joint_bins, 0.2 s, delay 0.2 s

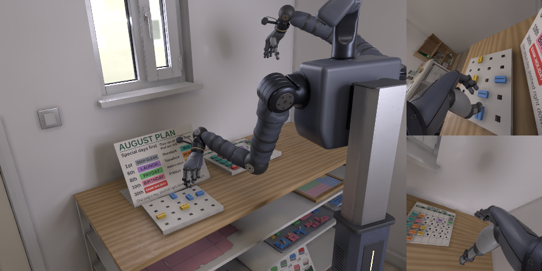R joints 108 18 -72 77 -110 97 -126, 613 -55 576, 0 0 -100, 100 0 0, 96, tips 15 -12 123, 21 106 124, 4 106 125, -13 107 122, -28 104 102. L joints 21 0 29 86 -52 -115 97, 386 464 90, -6 4 -100, 78 -62 -7, 29, tips 15 -25 124, 24 -69 125, 6 -69 125, -10 -40 66, -21 -39 60. Torso joints 825. Base. Camera -792 726 745, 90 -26 -34, -29 -95 -6

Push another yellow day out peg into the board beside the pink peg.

128 128 128 128 128 128 128 255 128 128 128 128 128 128 128 128 128 128 128 128 128 128 128 146 139 168 108 112 133 143 77 128 128 128 128 128 128 128 128 128 128 128 128 128 128 128 128 128 128 128
